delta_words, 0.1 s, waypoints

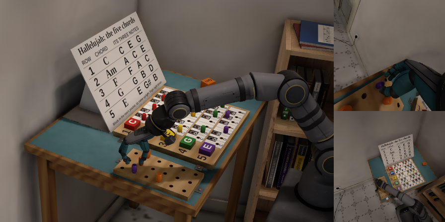R -31 857 1118, 0 100 0, -100 0 6, 25, tips 12 21 104, 20 58 105, 5 58 105. Base. Camera 918, 4 52 85, 100 -7 0

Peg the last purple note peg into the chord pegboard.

R down 9 away 1 close 1t500502500i500499500m500499500 B500500500
